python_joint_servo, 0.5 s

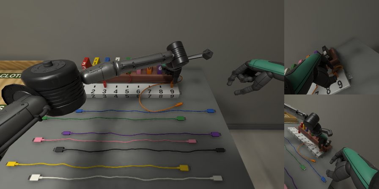R joints -9 55 26 124 81 -67 2, 431 -302 197, 7 32 -94, 93 31 18, 11, tips 15 28 125, 16 65 126, 6 44 74, -9 40 66, -21 39 59. L joints 81 -3 -88 61 43 -66 77, 588 -147 89, -1 -14 -99, -100 -3 2, 12, tips 15 -28 124, 15 -66 125, 6 -44 74, -10 -40 66, -21 -39 60. Torso joints 269. Base. Head 0 44. Camera 124 0 520, 65 0 -76, 0 -100 0
right.servo_j([-0.152, 0.968, 0.460, 2.165, 1.419, -1.175, 0.034])
right.gripper.move(0.011)
right.move_thumb(0.015, 0.028, 0.125)
right.move_index(0.016, 0.065, 0.126)
right.move_middle(0.006, 0.044, 0.074)
right.move_ring(-0.009, 0.040, 0.066)
right.move_little(-0.021, 0.039, 0.059)
left.servo_j([1.406, -0.058, -1.529, 1.063, 0.742, -1.159, 1.352])
left.gripper.move(0.012)
left.move_thumb(0.015, -0.028, 0.124)
left.move_index(0.015, -0.066, 0.125)
left.move_middle(0.006, -0.044, 0.074)
left.move_ring(-0.010, -0.040, 0.066)
left.move_little(-0.021, -0.039, 0.060)
torso.move(0.269)
base.move(0.000, 0.000, 0.000)
head.move(0.002, 0.767)

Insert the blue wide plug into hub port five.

right.servo_j([-0.113, 1.118, 0.181, 2.285, 0.917, -1.138, 0.328])
right.gripper.move(0.012)
right.move_index(0.015, 0.066, 0.126)
right.move_middle(0.006, 0.044, 0.073)
right.move_ring(-0.010, 0.040, 0.066)
right.move_little(-0.021, 0.040, 0.059)
left.servo_j([1.493, 0.195, -1.459, 1.512, 0.793, -1.292, 1.416])
left.move_middle(0.006, -0.043, 0.074)
